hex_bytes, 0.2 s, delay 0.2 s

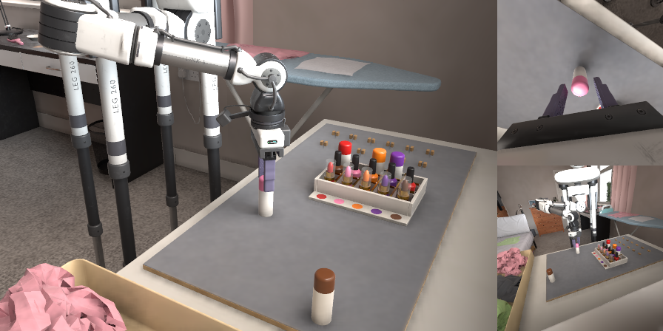R 36 444 869, 0 100 0, -15 0 99, 51. Base. Camera 540, 0 43 90, 100 0 0

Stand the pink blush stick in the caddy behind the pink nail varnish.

7FE800804800800800C46800800800
